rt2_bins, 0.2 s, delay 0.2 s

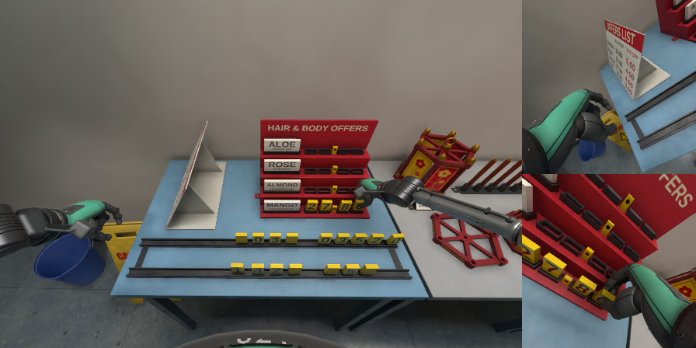R 527 -348 65, 2 -1 -100, 100 -1 2, 7, tips 15 35 124, 24 57 125, 6 57 124, -10 43 56, -22 42 51. L 345 378 186, 0 0 -100, -100 0 0, 5, tips 15 -39 124, 21 -82 125, 6 -37 72, -10 -40 66, -22 -39 60. Base. Head 0 46. Camera 81 1 669, 70 0 -72, 0 -100 0

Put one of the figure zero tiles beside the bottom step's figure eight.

0 128 128 128 128 128 128 226 128 127 128 128 129 128 128 129 128 128 128 128 128 128 128 128 128 128 128 128 128 242 128 128 128 128 128 128 128 128 128 128 128 128 128 128 128 128 128 128 128 128
